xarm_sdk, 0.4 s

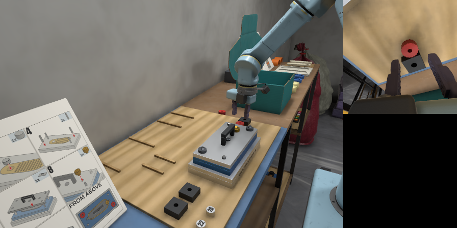R 437 -233 65, 0 0 -100, 96 -27 0, 43. Camera 194 570 432, 54 -74 -40, -82 -57 -5
arm.set_servo_cartesian([436.6, -233.3, 65.5, 180.0, 0.1, 74.4])
arm.set_gripper_position(502)

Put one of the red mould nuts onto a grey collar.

arm.set_servo_cartesian([437.6, -233.6, 32.1, 179.9, 0.1, 74.4])
arm.set_gripper_position(395)
